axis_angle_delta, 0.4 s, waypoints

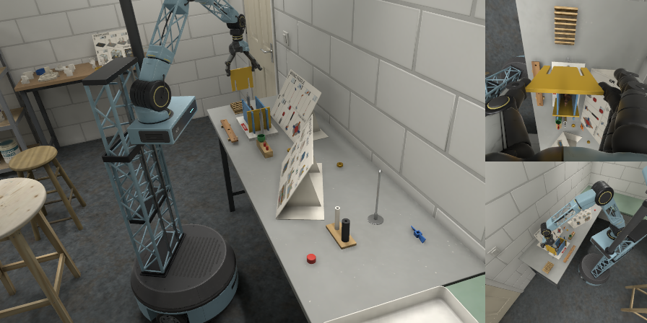R 310 677 298, -1 1 -100, 89 46 0, 126, tips 0 -78 176, 30 95 176, 0 71 178, -30 108 170. Base. Camera 855 -1483 1034, -23 82 -52, 97 21 -11

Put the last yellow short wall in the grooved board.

position: 4.1 -6.0 2.6; rotation: -0.97 0.24 0.07 0.5; gripper: 11.1; thumb: 0.0 2.2 0.2; index: 0.0 0.1 0.0; middle: 0.0 -3.4 0.0; ring: 0.0 0.1 0.0
